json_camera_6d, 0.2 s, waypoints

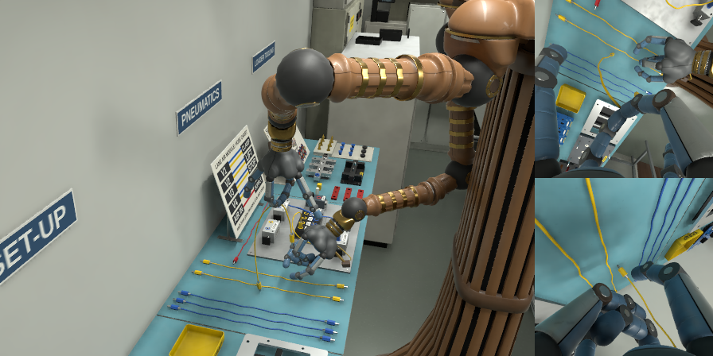R 78 298 1626, -72 69 7, -61 -58 -53, 0, tips 0 28 138, 29 0 179, 0 -22 94, -30 0 179. L 36 77 1470, -2 90 44, 53 -37 76, 0, tips 0 7 164, 116 0 177, 0 -8 163, -127 0 172. Base. Camera 1071, 2 -90 -44
{"right": {"position": [0.078, 0.298, 1.626], "rotation": [0.330, 0.425, -0.843, -0.612, -0.583, -0.534], "gripper": 0.000, "thumb": [0.000, 0.028, 0.138], "index": [0.029, 0.000, 0.179], "middle": [0.000, -0.022, 0.094], "ring": [-0.030, 0.000, 0.179]}, "left": {"position": [0.036, 0.077, 1.470], "rotation": [-0.849, -0.247, 0.468, 0.529, -0.369, 0.765], "gripper": 0.000, "thumb": [0.000, 0.007, 0.164], "index": [0.116, 0.000, 0.177], "middle": [0.000, -0.008, 0.163], "ring": [-0.127, 0.000, 0.172]}, "base": [0.000, 0.000, 0.000]}

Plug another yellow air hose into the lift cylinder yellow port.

{"right": {"position": [0.053, 0.309, 1.631], "rotation": [0.330, 0.425, -0.843, -0.612, -0.583, -0.534], "gripper": 0.000, "thumb": [0.000, 0.037, 0.119], "index": [0.029, 0.000, 0.179], "middle": [0.000, -0.022, 0.104], "ring": [-0.031, 0.000, 0.179]}, "left": {"position": [0.026, 0.072, 1.475], "rotation": [-0.849, -0.246, 0.468, 0.529, -0.369, 0.765], "gripper": 0.000, "thumb": [0.000, -0.014, 0.143], "index": [0.115, 0.000, 0.177], "middle": [0.000, 0.022, 0.132], "ring": [-0.129, 0.000, 0.171]}, "base": [0.000, 0.000, 0.000]}
